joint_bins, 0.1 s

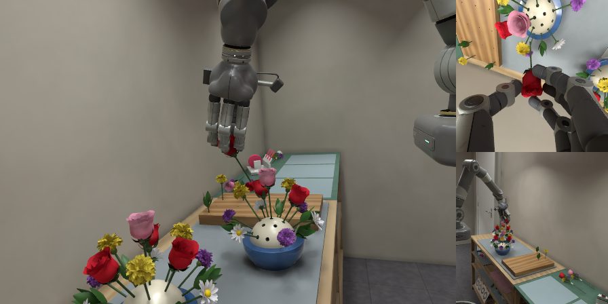R joints -22 19 7 109 -45 57 -67, 576 163 340, 28 -24 -93, -12 95 -29, 33, tips 0 -28 175, 30 9 178, 0 28 178, -30 5 178. Torso joints 865. Base. Camera 321 837 426, 35 -92 -16, -94 -34 -9

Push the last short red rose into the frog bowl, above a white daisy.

129 133 129 134 126 115 128 30 128 128 128 128 128 128 128 128 128 128 128 128 128 128 128 128
